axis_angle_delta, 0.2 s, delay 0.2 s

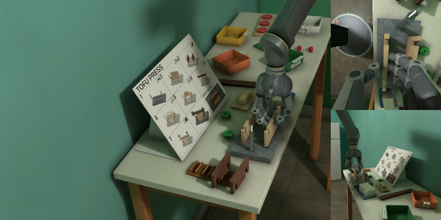R 465 -7 87, 3 5 -100, 99 12 3, 4, tips 0 -16 175, 30 12 178, 0 12 178, -30 12 178. Base. Camera -20 1197 1015, 51 -66 -55, -83 -54 -12

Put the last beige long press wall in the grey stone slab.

position: 0.4 -0.1 -0.1; rotation: -0.20 -0.94 -0.27 0.1; gripper: 0.0; thumb: 0.0 2.5 -1.3; index: 0.0 -1.2 -0.5; middle: 0.0 -1.3 -0.6; ring: 0.0 -1.3 -0.6
base: 0.0 0.0 0.0
